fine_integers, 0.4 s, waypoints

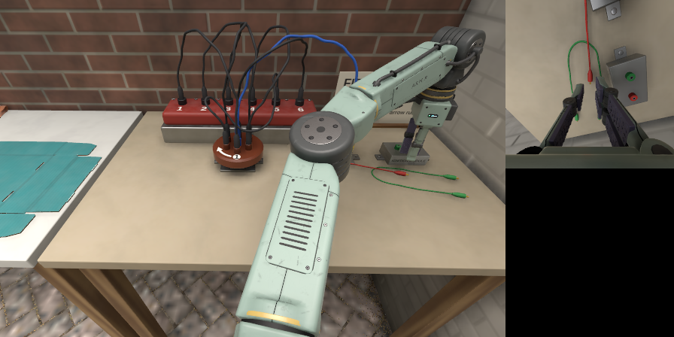R 777 -373 933, -2 -7 -100, 96 -29 0, 20. Base. Camera 241 5 1308, 76 4 -64, 6 -100 0
77701,-37295,93289,24857,18509,-831,1952,0,0,0

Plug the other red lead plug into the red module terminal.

77800,-36143,87462,24840,18657,-733,1954,1,-6,0
